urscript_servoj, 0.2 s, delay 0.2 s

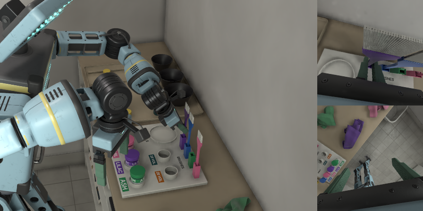R joints 8 120 26 102 -56 102 -132, 340 -439 441, 0 0 -100, -42 -91 0, 110. L joints 95 23 -101 90 44 -73 91, 597 114 110, 60 12 -79, 20 -98 1, 11. Torso joints 500. Base. Camera 369 -1248 1194, 7 81 -58, 100 -6 4
servoj([0.1427, 2.0955, 0.4484, 1.7746, -0.9699, 1.7822, -2.2985]) # right
rq_move(0) # right
servoj([1.6615, 0.4049, -1.7629, 1.5760, 0.7766, -1.2734, 1.5858]) # left
rq_move(229) # left
set_torso([0.500])
set_base([0.000, 0.000, 0.0000])

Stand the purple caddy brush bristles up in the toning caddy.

servoj([0.1412, 2.0962, 0.4487, 1.7737, -0.9697, 1.7816, -2.2989]) # right
servoj([1.6423, 0.4000, -1.7675, 1.5625, 0.7586, -1.2610, 1.5906]) # left
rq_move(239) # left
set_base([0.000, 0.000, 0.0002])
